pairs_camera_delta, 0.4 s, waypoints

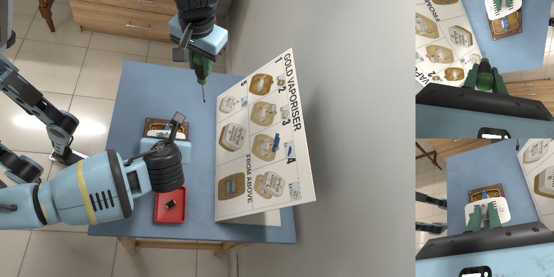R -108 -2 720, -13 -29 95, 98 9 16, 17. L -16 -167 638, 3 40 92, -84 -49 24, 29. Camera 758, 18 -46 -87

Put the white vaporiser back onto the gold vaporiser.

R: position x=+0 y=-46 z=+36 rotation rx=+0.2 ry=+0.1 rz=-0.2 grip=-17 | L: position x=+1 y=+0 z=+0 rotation rx=+0.2 ry=-0.6 rz=+0.1 grip=-28
